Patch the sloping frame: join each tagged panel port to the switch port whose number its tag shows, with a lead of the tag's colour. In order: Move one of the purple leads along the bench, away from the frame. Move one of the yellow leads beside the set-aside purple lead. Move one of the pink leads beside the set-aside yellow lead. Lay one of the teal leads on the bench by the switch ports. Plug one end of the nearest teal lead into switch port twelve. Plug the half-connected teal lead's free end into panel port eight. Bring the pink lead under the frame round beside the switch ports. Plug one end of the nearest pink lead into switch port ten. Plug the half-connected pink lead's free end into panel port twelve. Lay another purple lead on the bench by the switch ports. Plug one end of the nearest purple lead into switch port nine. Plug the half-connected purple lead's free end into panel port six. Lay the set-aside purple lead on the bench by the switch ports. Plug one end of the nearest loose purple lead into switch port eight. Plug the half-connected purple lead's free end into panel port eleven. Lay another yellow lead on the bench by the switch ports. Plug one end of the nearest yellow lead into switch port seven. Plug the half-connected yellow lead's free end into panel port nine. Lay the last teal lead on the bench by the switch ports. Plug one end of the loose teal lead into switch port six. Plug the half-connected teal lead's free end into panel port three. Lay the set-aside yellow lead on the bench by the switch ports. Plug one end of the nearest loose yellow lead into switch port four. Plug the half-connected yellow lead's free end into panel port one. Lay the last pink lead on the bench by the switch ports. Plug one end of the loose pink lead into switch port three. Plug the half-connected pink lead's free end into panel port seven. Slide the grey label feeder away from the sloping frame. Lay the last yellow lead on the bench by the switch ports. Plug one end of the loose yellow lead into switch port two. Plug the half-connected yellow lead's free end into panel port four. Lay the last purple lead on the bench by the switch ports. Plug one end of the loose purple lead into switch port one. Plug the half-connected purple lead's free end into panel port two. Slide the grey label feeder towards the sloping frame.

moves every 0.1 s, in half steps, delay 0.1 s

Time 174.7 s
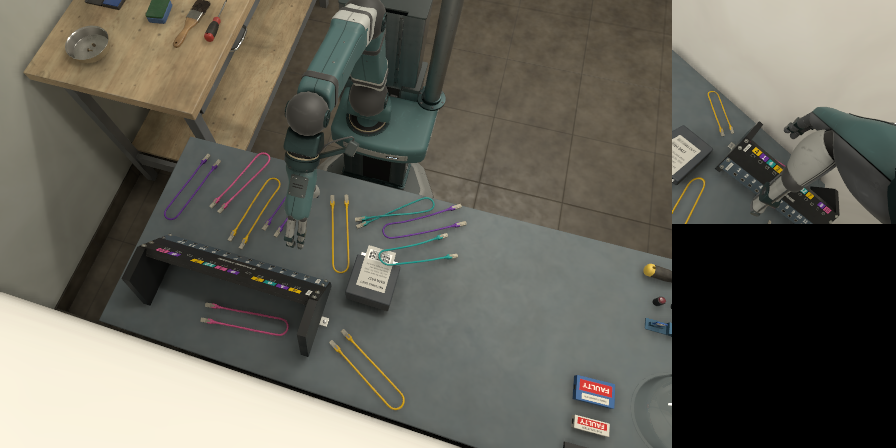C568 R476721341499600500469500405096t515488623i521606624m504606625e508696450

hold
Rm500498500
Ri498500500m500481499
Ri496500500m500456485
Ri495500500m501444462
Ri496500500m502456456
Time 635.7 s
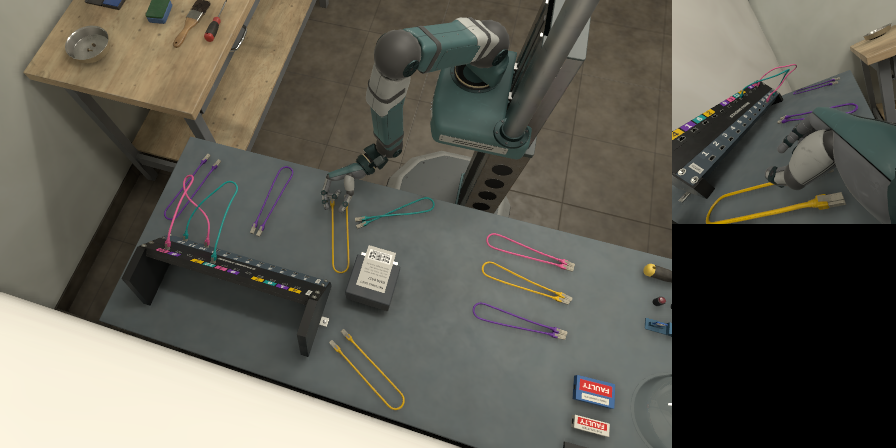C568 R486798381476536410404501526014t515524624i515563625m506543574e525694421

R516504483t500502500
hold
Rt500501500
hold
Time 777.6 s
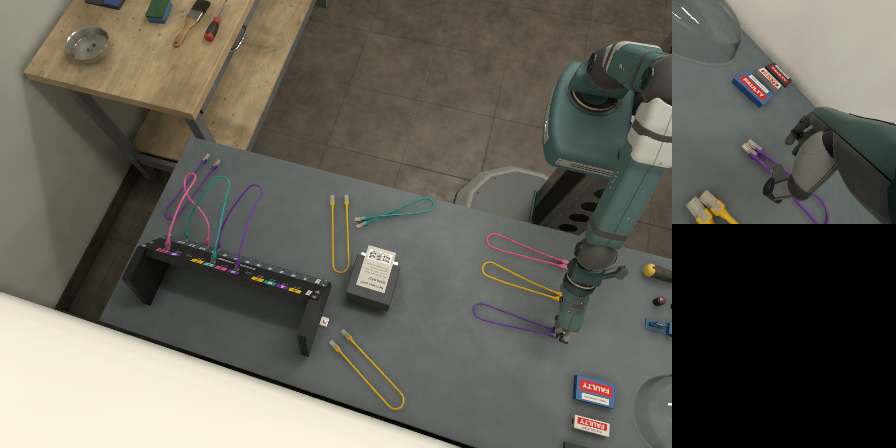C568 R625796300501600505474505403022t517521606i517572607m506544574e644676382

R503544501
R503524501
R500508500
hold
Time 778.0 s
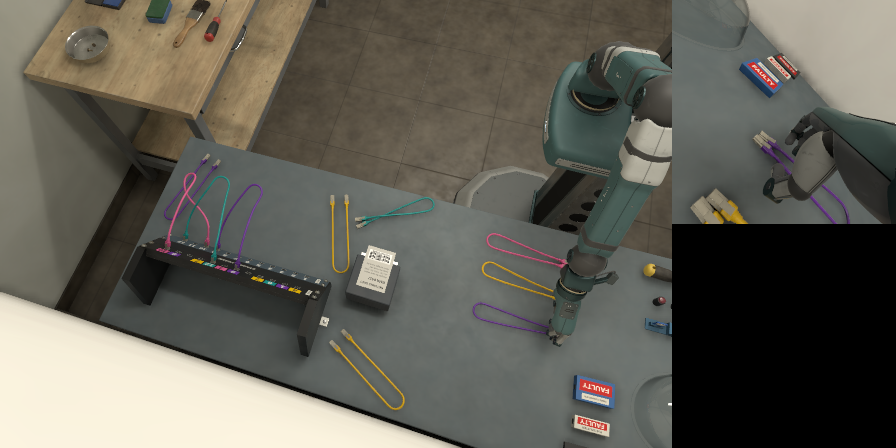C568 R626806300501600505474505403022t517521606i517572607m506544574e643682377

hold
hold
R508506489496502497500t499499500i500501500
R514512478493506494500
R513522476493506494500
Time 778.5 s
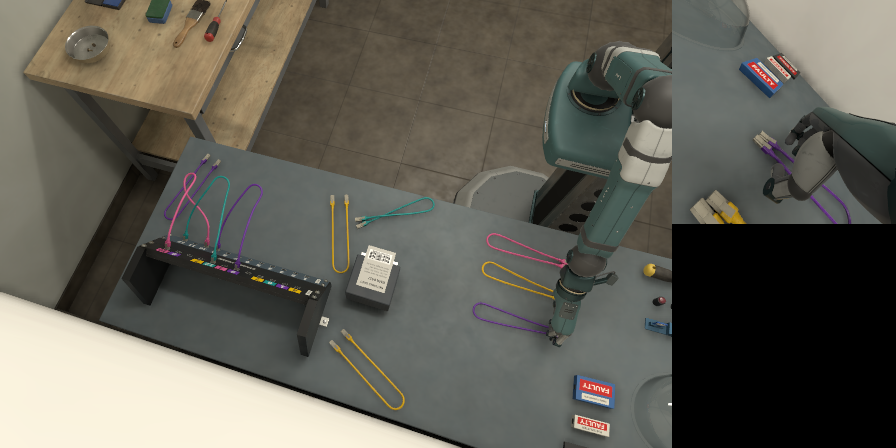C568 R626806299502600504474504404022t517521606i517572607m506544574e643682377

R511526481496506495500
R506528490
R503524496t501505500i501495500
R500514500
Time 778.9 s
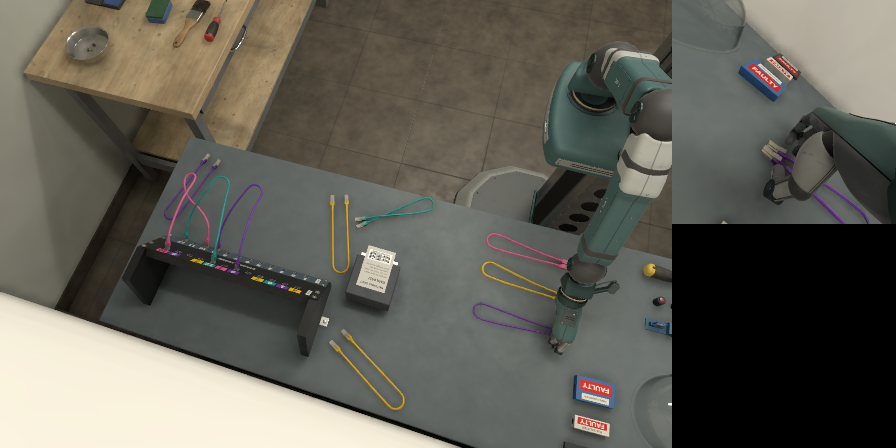C568 R628812295505600501470502405023t516520606i517573607m506544574e643687373

Ri500495500
Ri500495500
R500500500t500502500i500495500
Ri501495500
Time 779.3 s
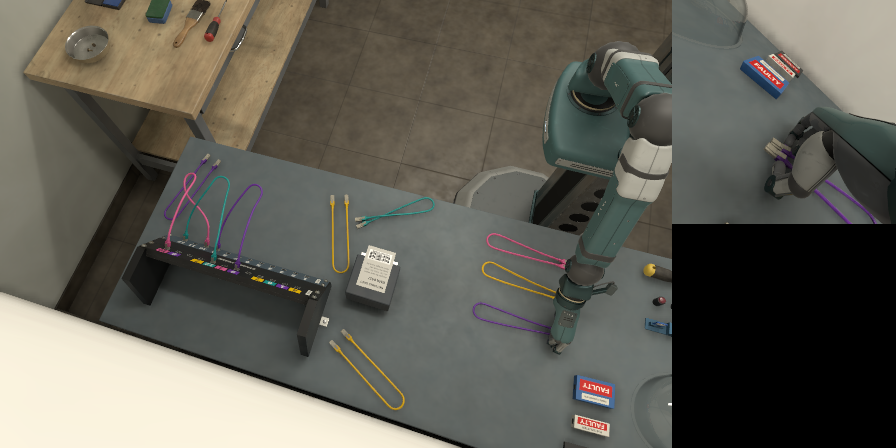C568 R628813295505600501470502405015t517525606i517568607m506544574e643688373

Rt500503500i500495500
Rt500499500i500499500
Rt500502499i500498498m500500498
Rt500505498i501495497m500500497
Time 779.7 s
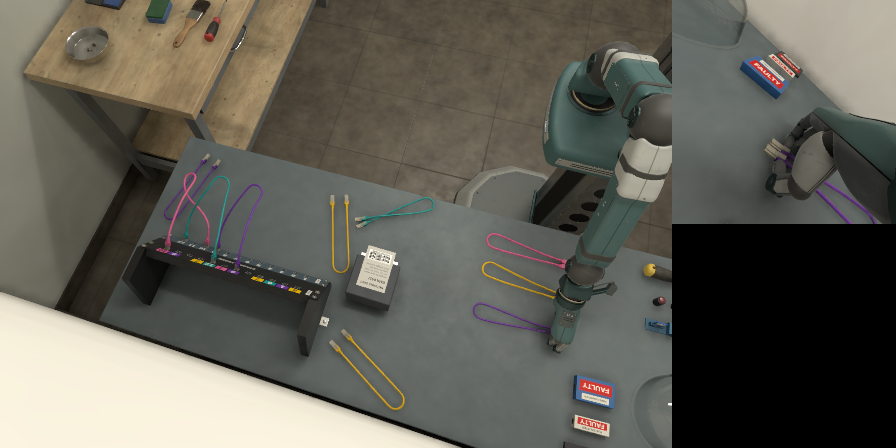C568 R628813295505600501470502405013t517526606i518564608m506544574e643688372

Rt501506498m500500497
Rt501507498i501493497m500500497
Ri501492497m500500497
Rt500506498m500500497
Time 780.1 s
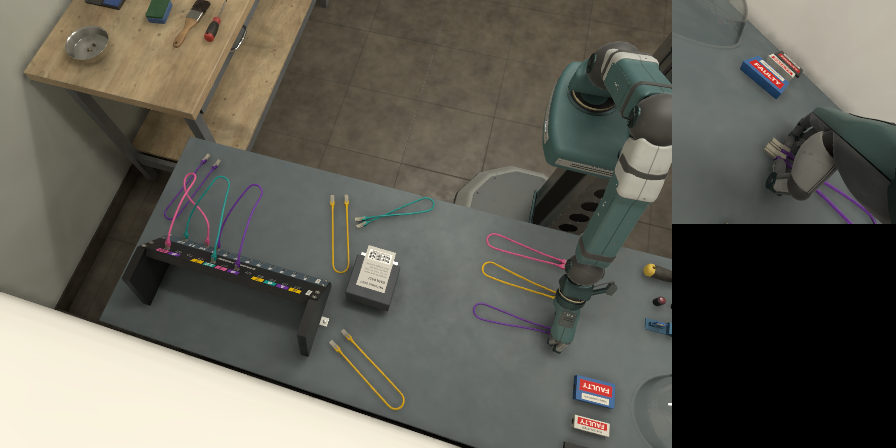C568 R628814295505600501470502405011t518528606i518564607m506544571e643688372

R500498500m500500497
R500486500m500500497
R501470502m500500497
R503454512m500500497
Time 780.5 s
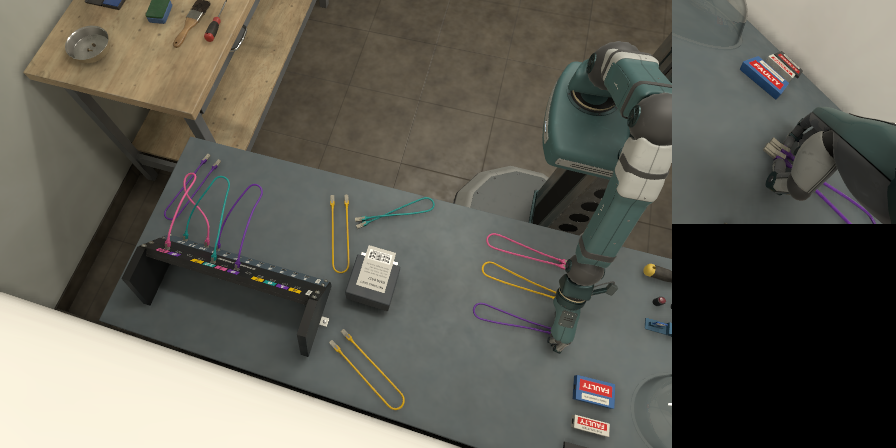C568 R628813295505600501470502405011t518528606i518564608m506544568e643688373

R507446523m500500497
R514442544500500500500m500501498
R520440561m500501498
R524436575500498500500
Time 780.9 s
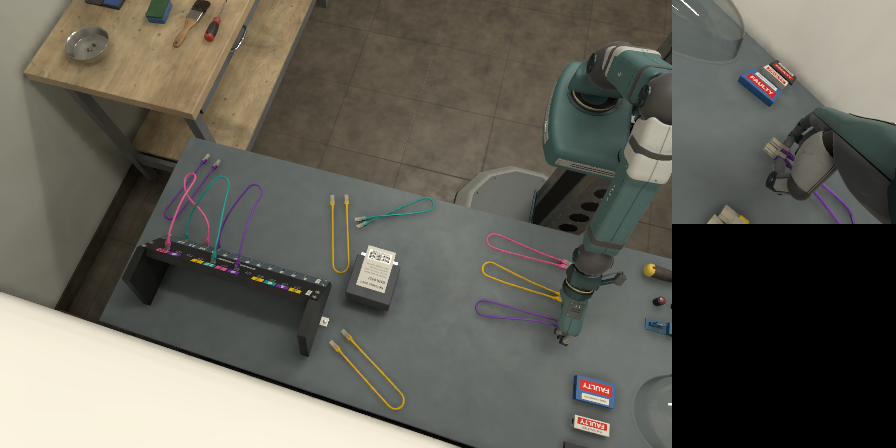C568 R630802300505600500470502405011t518528607i517564608m506544564e645679379

R527430580
R526422578
R524414570
R519400555502498499500
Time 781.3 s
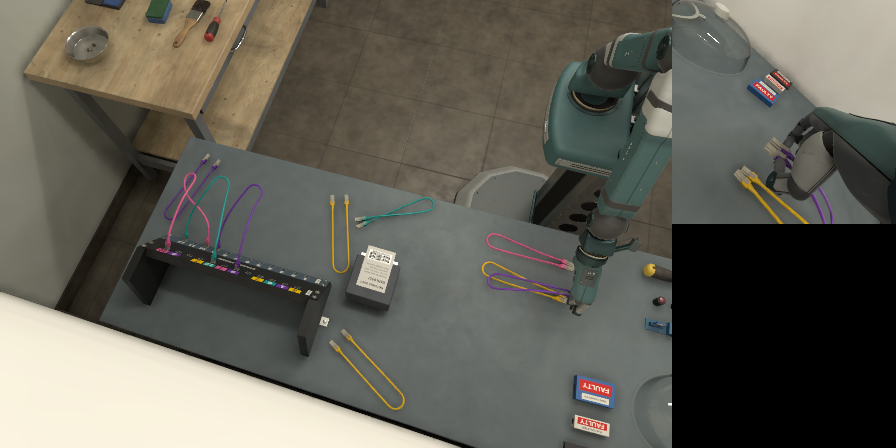C568 R635788316505600500471501404011t518528607i517564608m506545563e649664395

R515388542
R510378531
R508378521
R505386515
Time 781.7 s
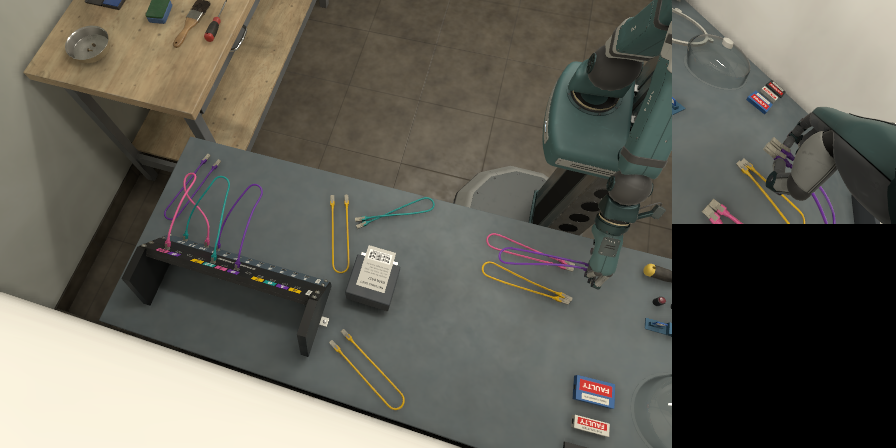C568 R638766325505600500472501404011t518528607i517564608m506545563e654653417

R506400513
R505416511
R504432509
R503450505
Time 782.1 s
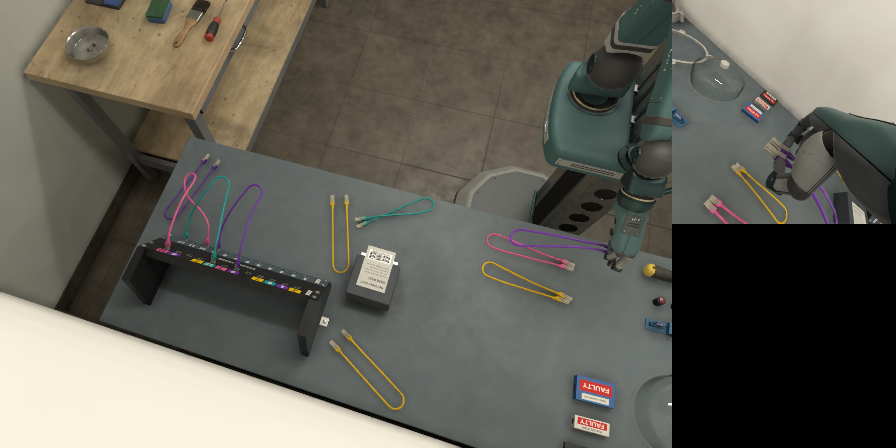C568 R639747328505600500472502404011t518528607i517564608m506545563e658649432

R502466504
R501484502
hold
hold
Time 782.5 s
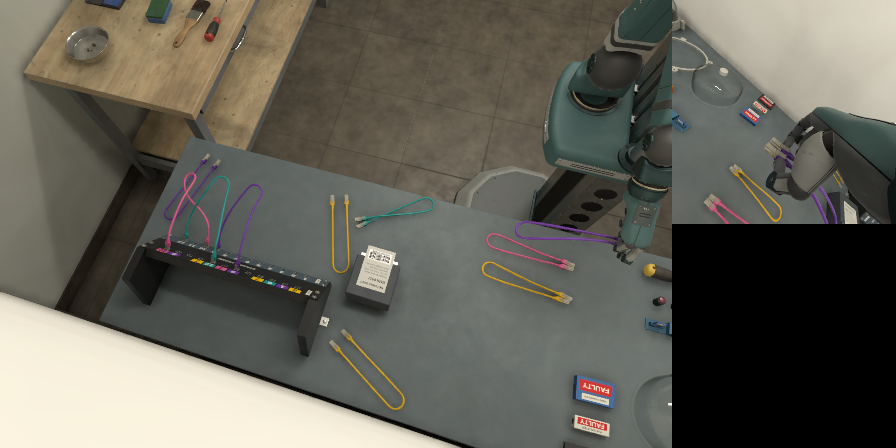C568 R639737329505600500472502404011t518528607i517564608m506545563e659649437

Rt499506497
hold
hold
hold
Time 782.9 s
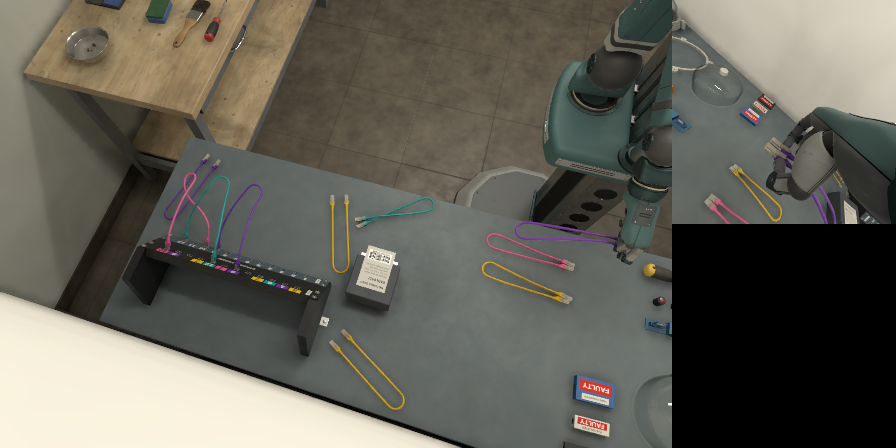C568 R639737329505600501472502404011t517528606i517565608m506545563e659649437

R487498500497504499500
R474498501496512497500
R457500503494518496500
R444502502491524495500
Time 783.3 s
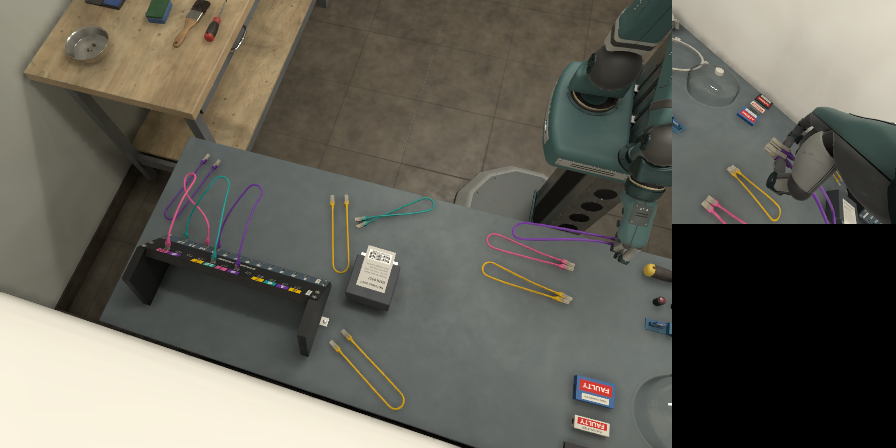C568 R637737329506600499468501405011t517528606i517565608m506545563e659649437

R428500501488532493500
R412500502487538491500
R400500503484542490500
R391500503482544491500
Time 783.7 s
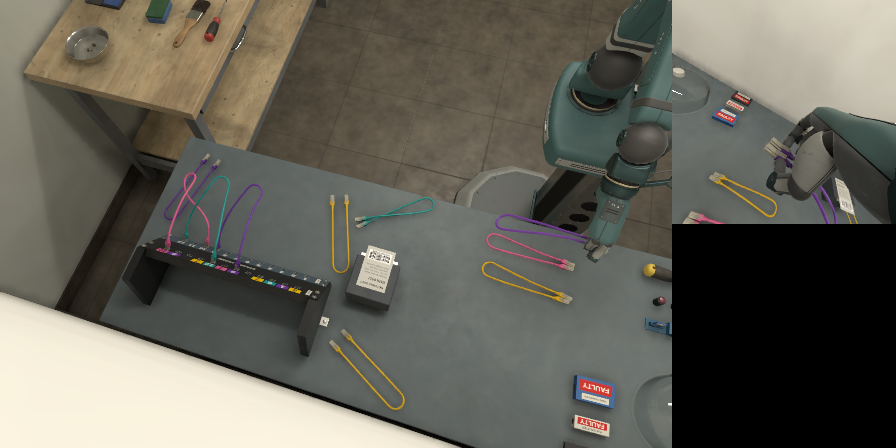C568 R624737329511599490449496414011t517528606i517565608m506545563e658649436

R385500504480544490500
R381500505478544491500
R381502505478542491500
R384502506476542491500
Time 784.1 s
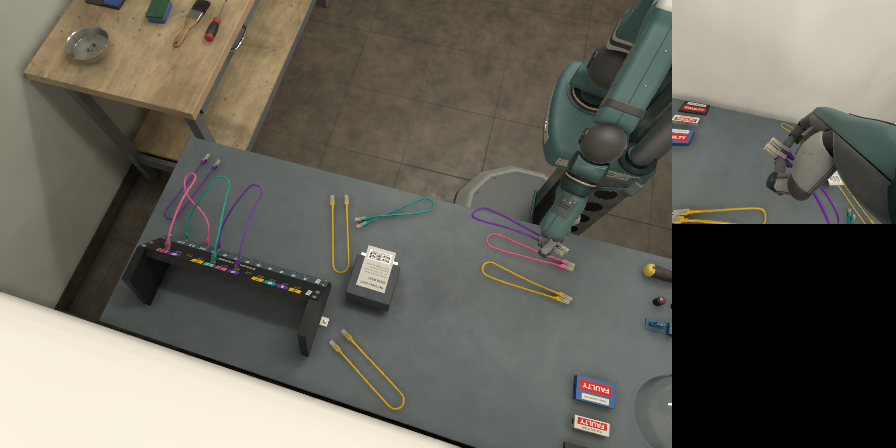C568 R602737328513595472424491435011t517528606i517565608m506545563e654649431

R384502506476540491500
R384500506477538493500i502491496
R383502504475536494500
R383502504475536494500
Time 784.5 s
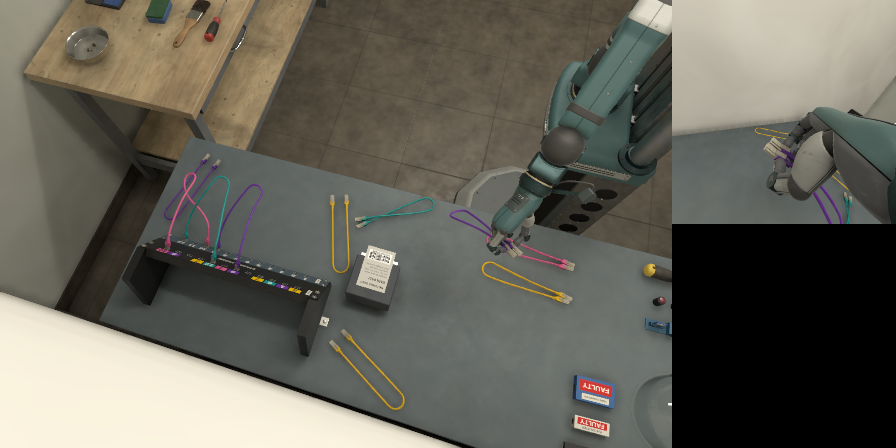C568 R578737327509588454409489461011t517528606i517565608m506545563e646651425

R384502506475534494500t500505498
R385502505473532495500
R385502505473532495500
R387502505473530495500
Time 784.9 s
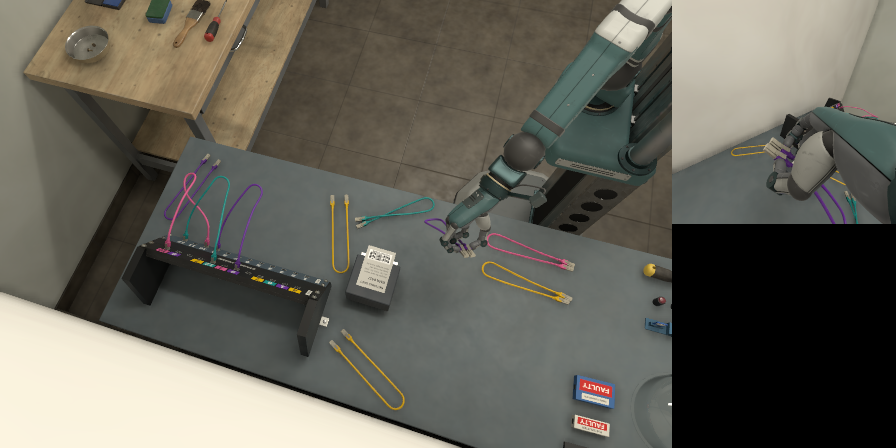C568 R558737327502580440402489483011t517528606i518565608m506545563e636655419

R393502504474526497500
R404502503476524496500
R418502503479520497500
R432502506484516499500
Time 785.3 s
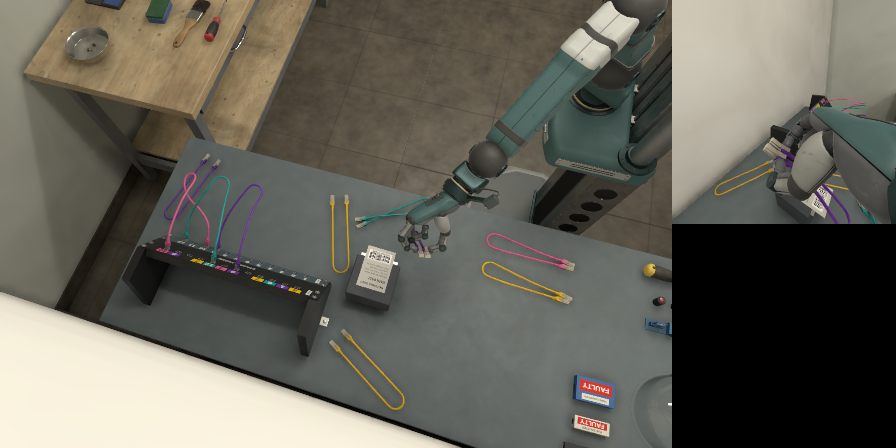C568 R536737326492568427400492504011t517528607i518564608m506545563e625662414

R449500504487510500500
R466500503491508500500
R481500502
R493498503498502501500
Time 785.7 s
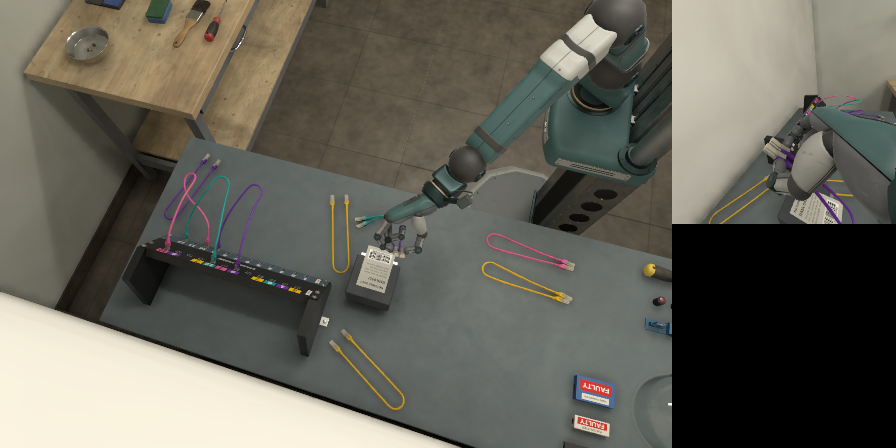C568 R522737326485559421401496515011t517528607i518564608m506545563e619666411

hold
R501500502
hold
hold
B501500500
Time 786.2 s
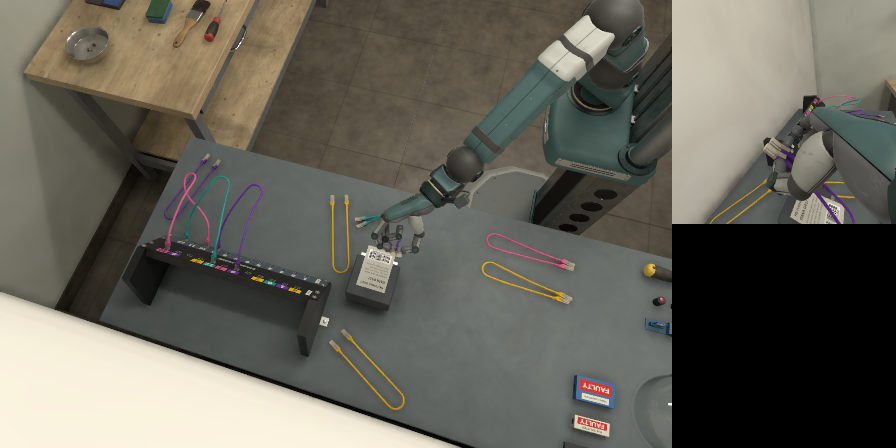C568 R521737326484558420401495516011t517528607i518564608m506545563e619666411

B503500500
B505500500
B506500500
B507500501
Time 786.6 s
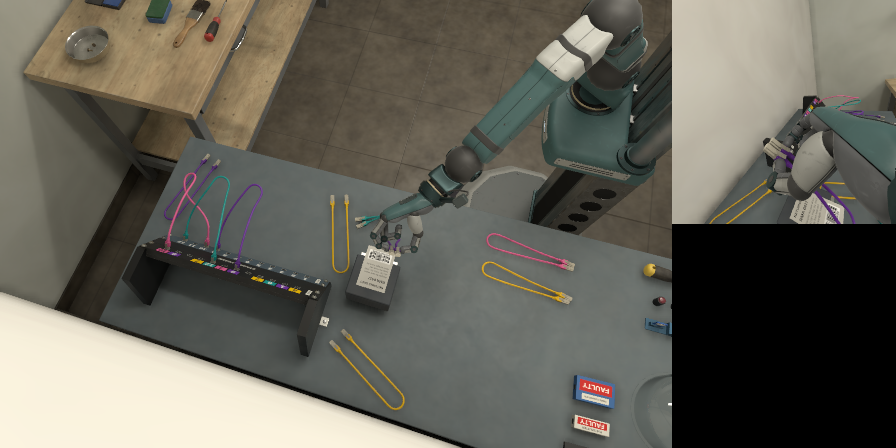C568 R520737326484558420401495516011t517528607i518564608m506545563e618666412

B509500501
B510500501
B510500500
B510500500
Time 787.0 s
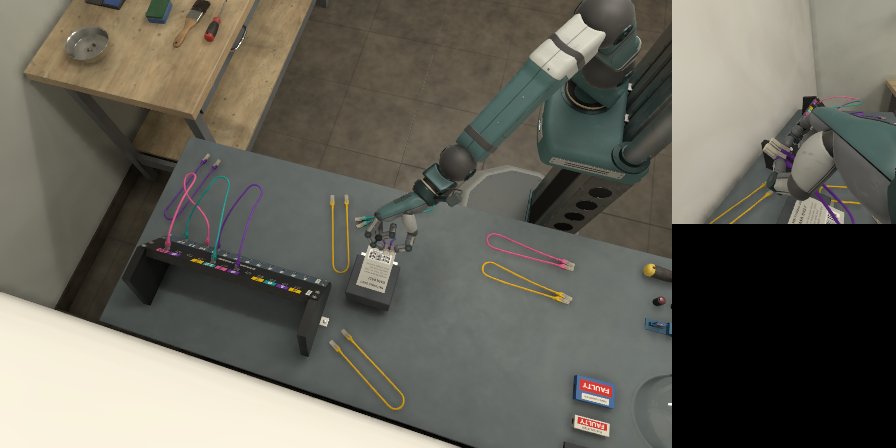C568 R517737327485558420401495516011t517528607i518564608m506545563e614666413

B511500501
B511500501
Rt501505498 B510500501
B509500500
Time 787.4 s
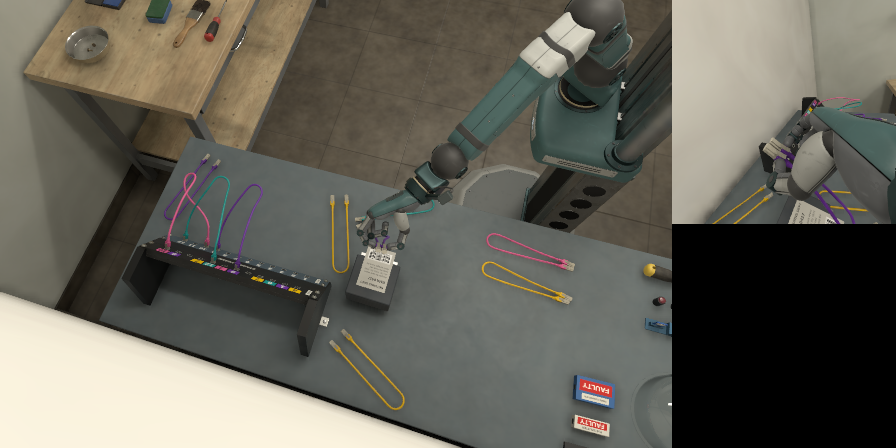C568 R513737328485558420401495515011t517528607i518564608m506545563e610666414

B508500500
B507500500
B506500501
B505500501
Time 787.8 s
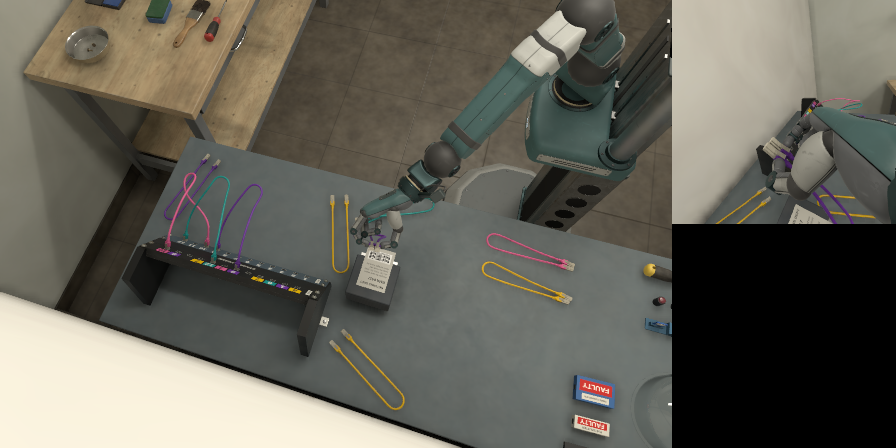C568 R510737329485558420401495515011t518528607i518564608m506545563e607666415

hold
hold
B502500500
B504500500
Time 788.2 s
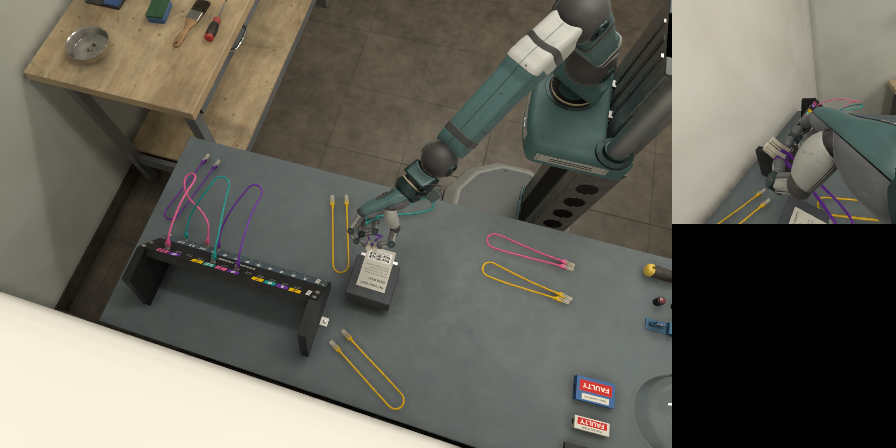C568 R509737329485558420401495515011t518528607i518564608m506545563e606666415

B506500500
B508500500
Rt499506497 B509500500
B510500501
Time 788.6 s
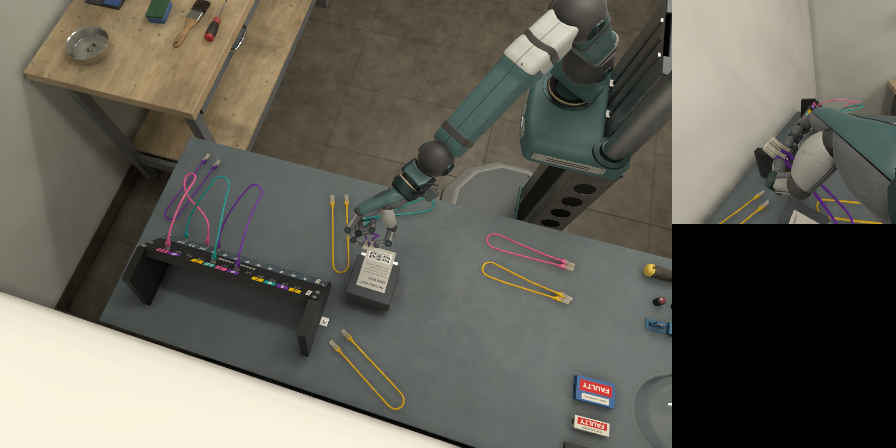C568 R507737330485558420401495515011t518528607i518564608m506545563e604666416

B510500501
B509500501
B507500500
B505500500
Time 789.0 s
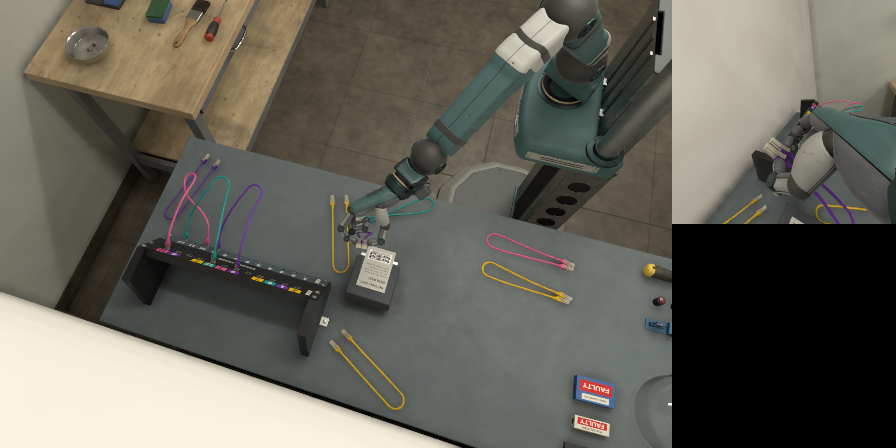C568 R503737331485558420401495515011t518528607i518564608m506545563e600666417

hold
hold
hold
hold
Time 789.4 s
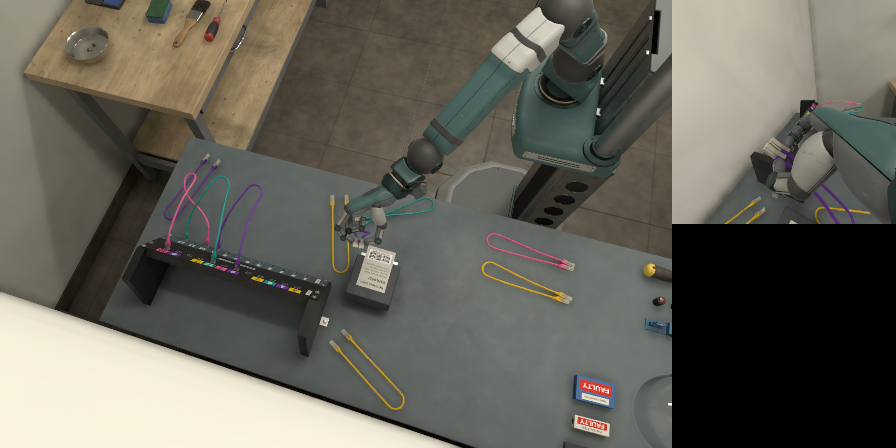C568 R502737331485558420401495515011t518528607i518564608m506545563e599666417

R493504514500502500500
R487508528500504500500
R478510543500508500500
R469514557500510500500
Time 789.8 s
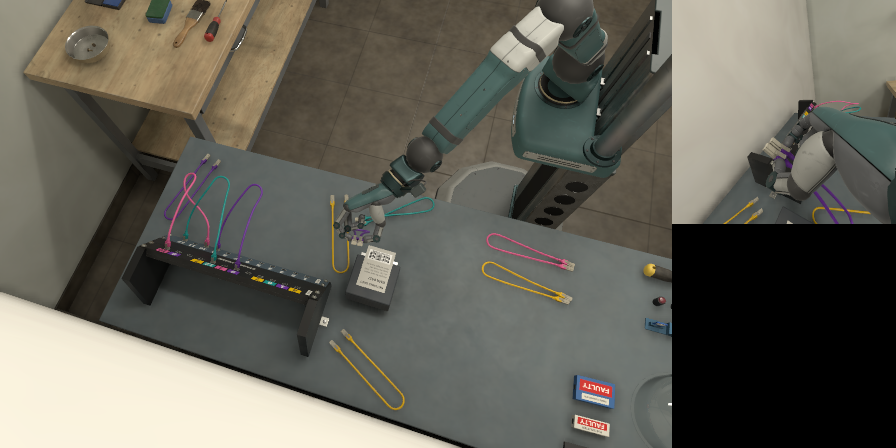C568 R501738334484558420401495516011t518528607i518564608m506545563e598666418

R462518573500514500500
R457522587500516500500
R454524595500518500500t500505498
R450526596500518500500
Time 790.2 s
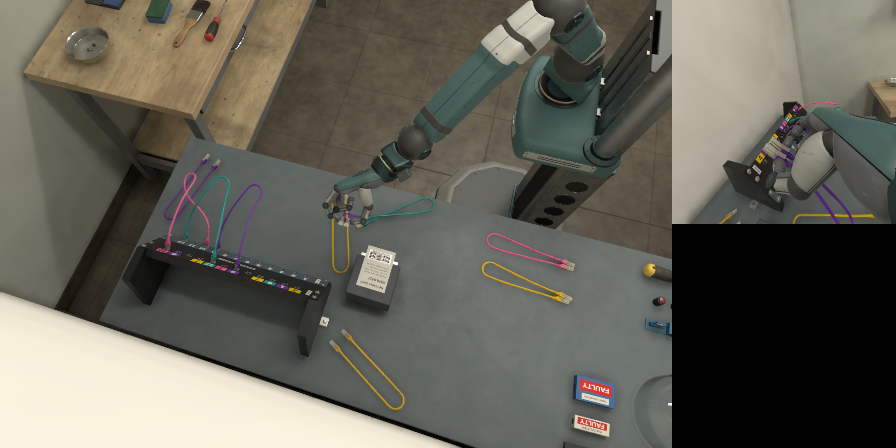C568 R494741346478558422403496524011t518528607i518564608m506545563e596666422

R449526599500518500500
R449526599500518500500
R450526601500518500500
R449526599500518500500
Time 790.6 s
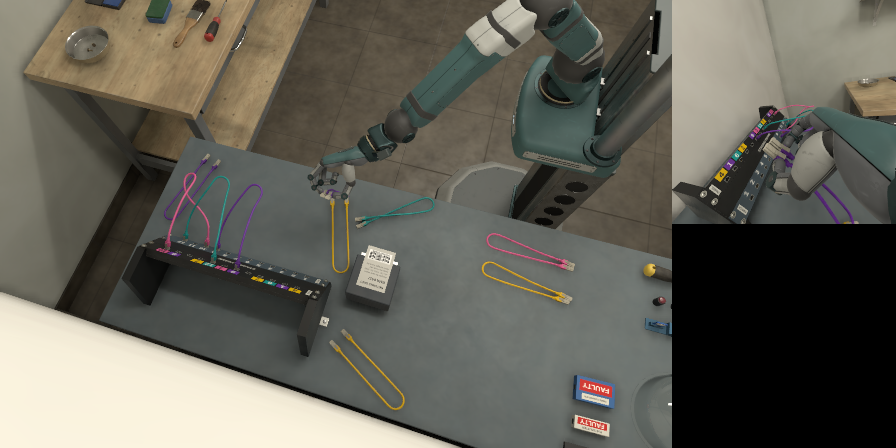C568 R483747368467558425407496537011t518528607i518564608m506545563e591667427

R448526600500518500500
R449528597501516502500
R451542585501514502500
R455558563500512500500
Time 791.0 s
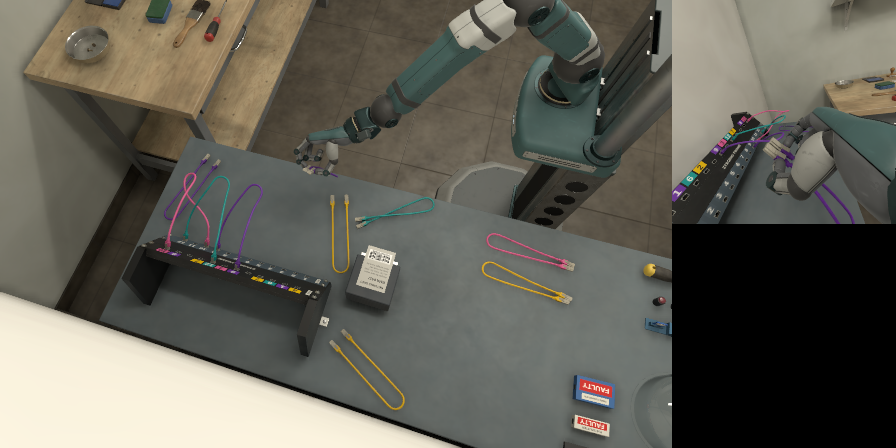C568 R473752385459558429412496547011t518528607i518564608m506545563e585671432

R461578525
R472590491500500500500
R475592470502496499500
R474588464500496500500
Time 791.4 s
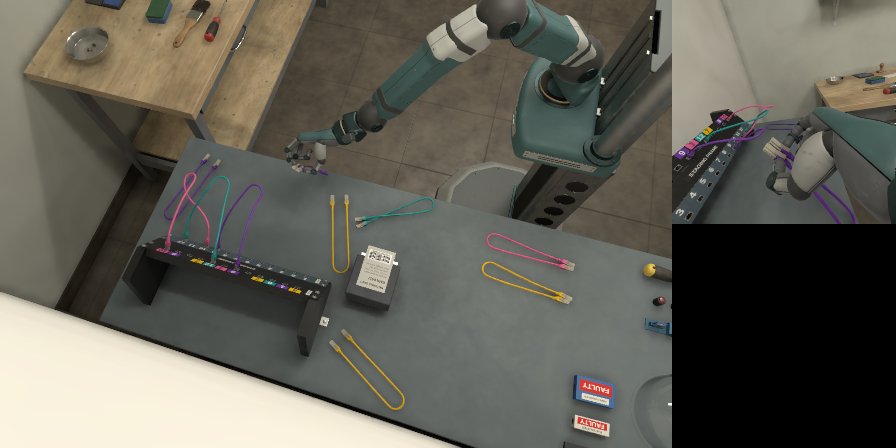C568 R464765394455558432415496553011t518528607i518564608m506545563e575681432

R471582458500494500500
R470578455501494502500
R468572451501494502500
R465570450498494501500
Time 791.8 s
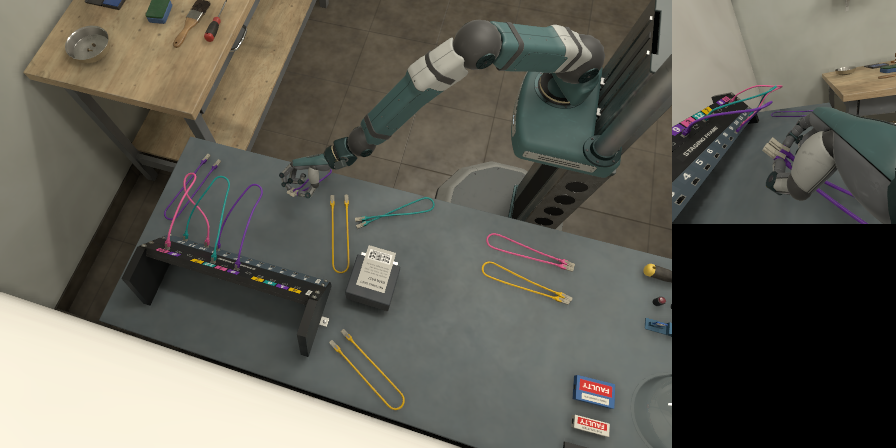C568 R458785384458559431413495549011t518528607i518564608m506545563e566697427

R465568448
R466566452500494500500
R471560456
R477552465500496500500
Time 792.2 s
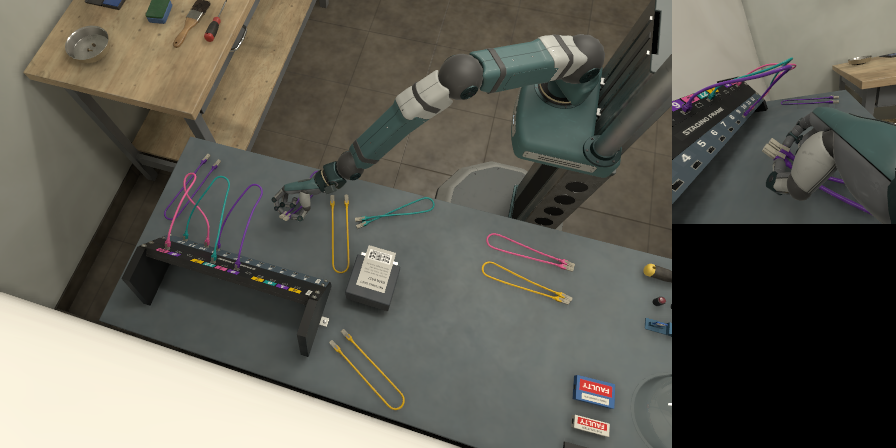C568 R452798375460558429411496546011t518528607i518564608m506545563e561716422

R484542475
R488534484
R490528489
R494524492
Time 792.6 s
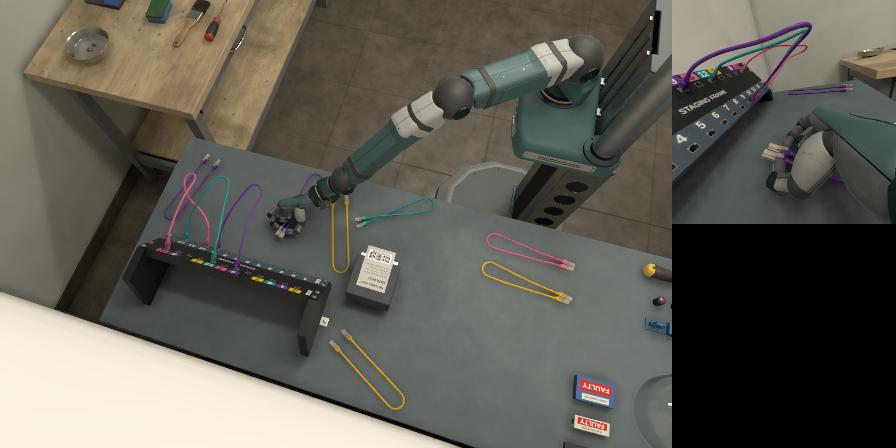C568 R447809367463559428410496544011t518528607i518564608m506545563e560730419

R497514495
R499504498501500502500t500507497i501491496
hold
R500502500500500500500
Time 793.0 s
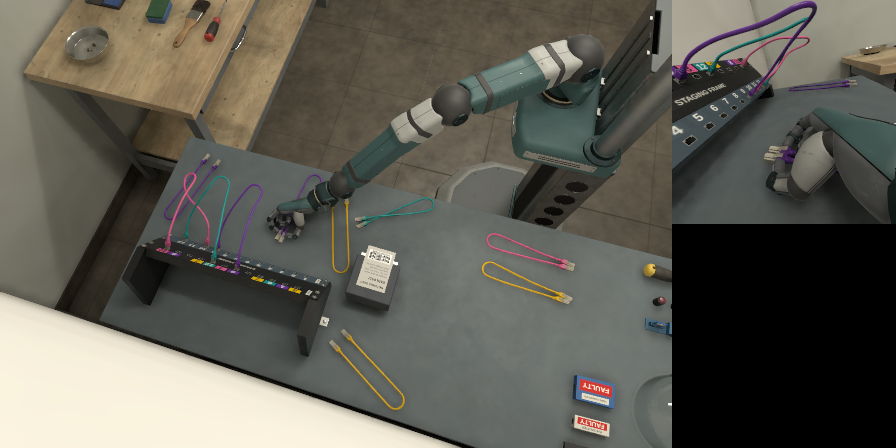C568 R446812366463558428410495543011t518528607i518564608m506545562e560735419

hold
hold
Rt500504498i501495498m500500503
Rt500498500i500502499m500499506
Rt499494500i499507500m500497509
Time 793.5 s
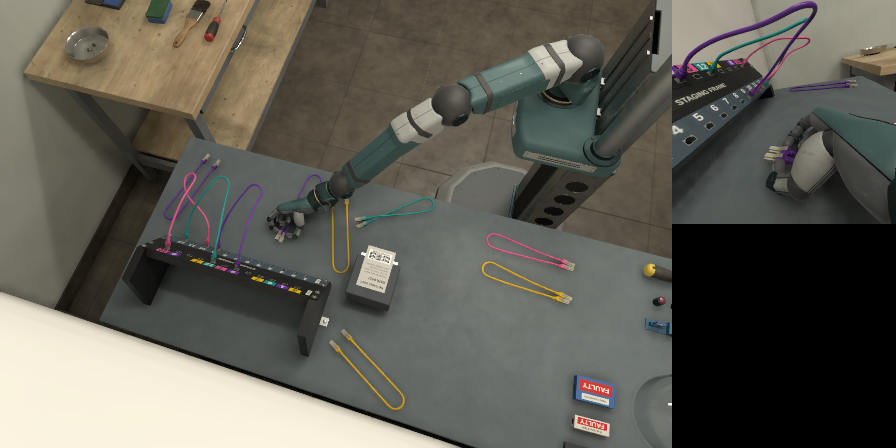C568 R446812366463559428410495543011t518528607i518564608m506545563e560735419

Rt499493500i499508499m500498509
Rt499494500i499507500m500501509
Rt499498500i499503500m499503509
Rm499503508
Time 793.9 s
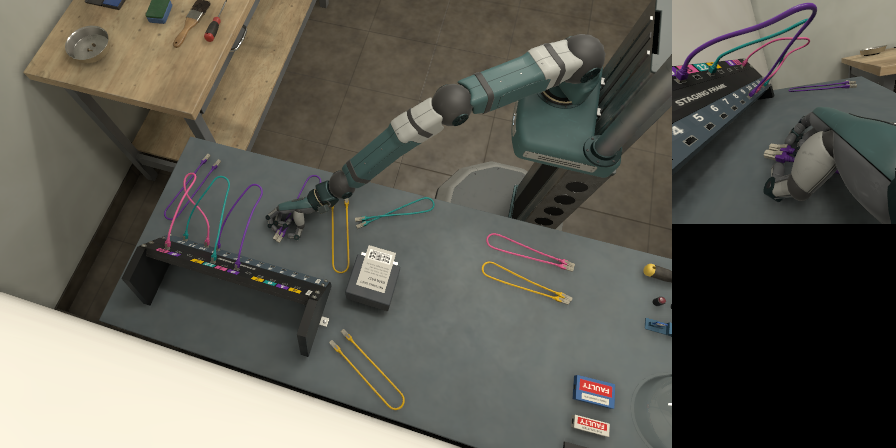C568 R446812366463559428410495543019t517522607i517571608m507542570e560735419

R500504500i500499500
R502492504m500502505
R505480511496502500500i500498499m500502504
R509474529486508504500m500502502
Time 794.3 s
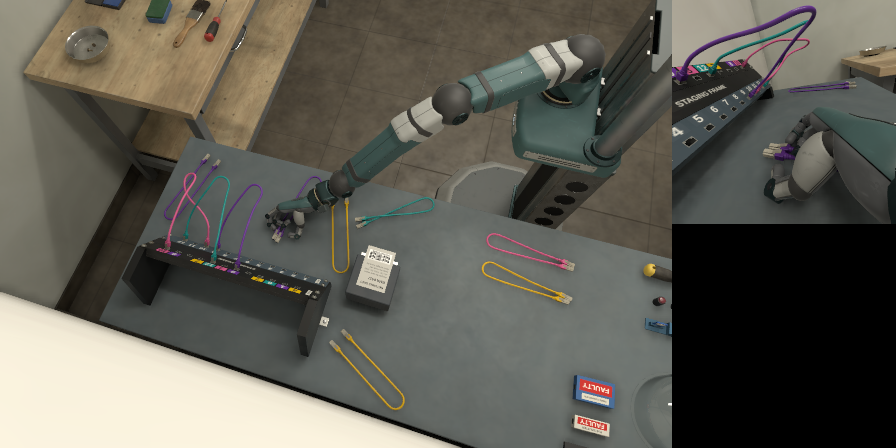C568 R446811367462559428410495543022t516521607i516574608m506544577e560734419

R513472547479514508500m500500499
R514474558473516508500
R513476560473516508500m500499498
R510482549477514507500m500499498
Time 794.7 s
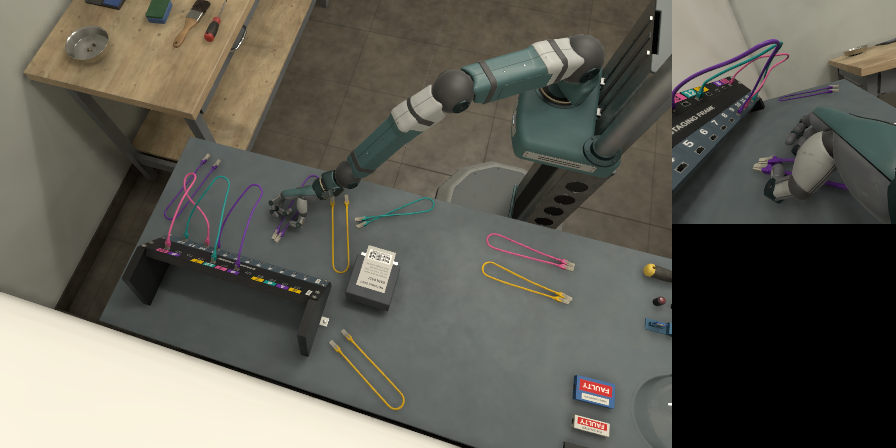C568 R448806374456550425413497550022t516521607i517572607m506545578e559725422

R507488534483510506500m500500498
R504496518m500499498
hold
R500498500500500500500
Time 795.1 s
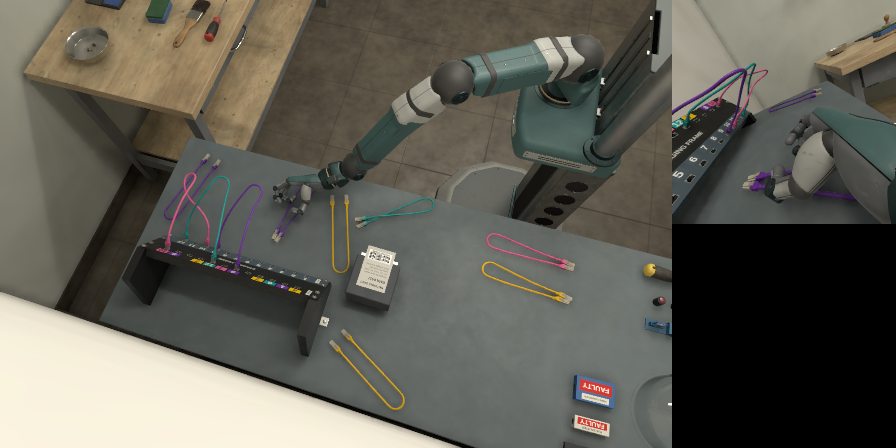C568 R449803383447536423418501557022t516522607i517572607m506544576e559722425

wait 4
Ri500500501
Rt501498504i499504506
Rt501490513i498514515
Rt501478517i498526516
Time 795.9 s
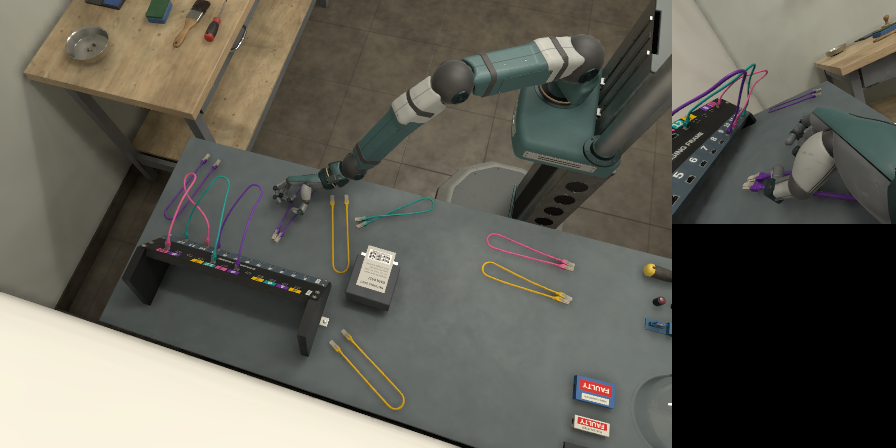C568 R449802383447536423418501557023t517520609i516574611m506543575e559722425

Rt500471512i500528509
Rt500476504i501518502
Rt498486500i501508499
Rt498494499
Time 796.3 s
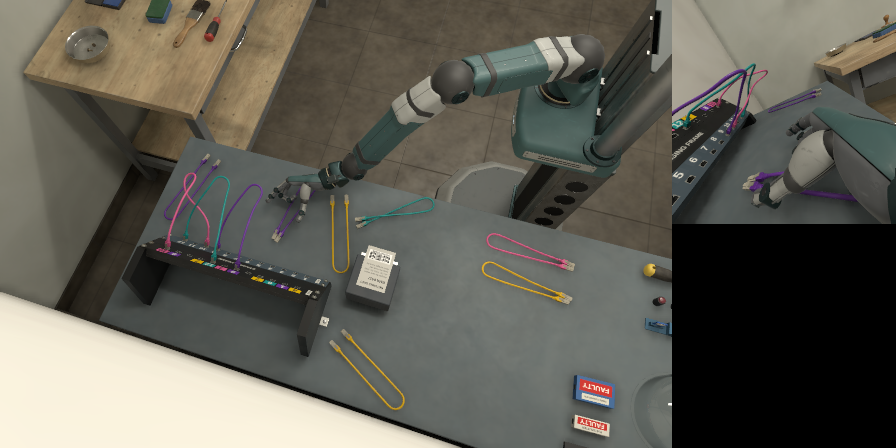C568 R449802383447536423418501557067t517491624i515604624m506543575e559722425

hold
hold
R515494495t500506501i500495501
R535488490500498500500t500516502i500482502
R560478483500496500500t500516501
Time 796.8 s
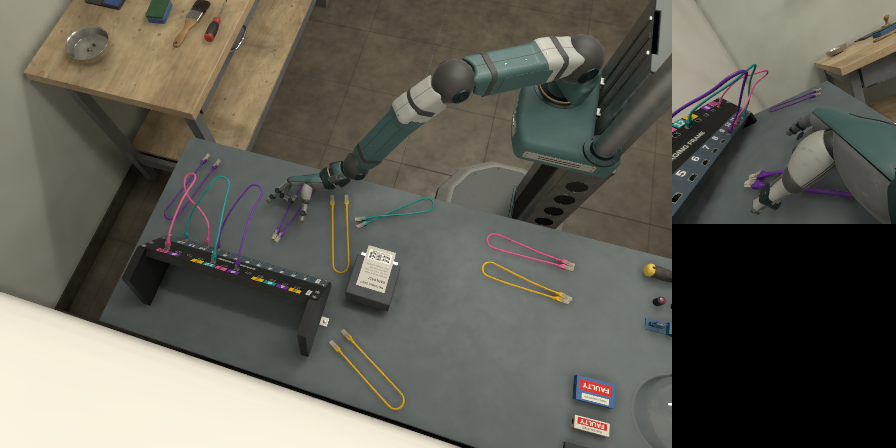C568 R451802383448536423418502557067t515491624i515602624m506543575e559721425

R579470476500494500500t500513500i500486500
R598464469500490500500t500510500i500489500
R615460463500488500500t500513500i500489500
R623456462500488500500t500514500i500488500
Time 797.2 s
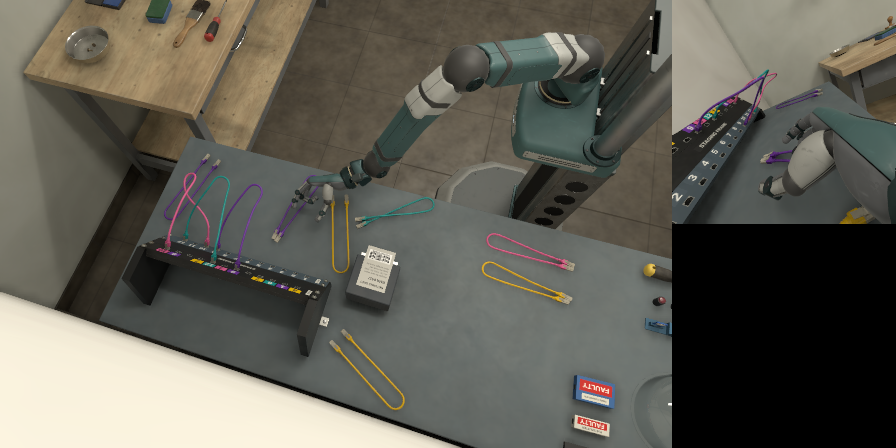C568 R466796379451536421415501553043t515506624i515585625m506543575e563707422

R626454458500486500500i500488500
R626454458500486500500t500509500i500488500
R626456458500484500500t500508500i500495500
R625456456499484498500t500505500i500497500
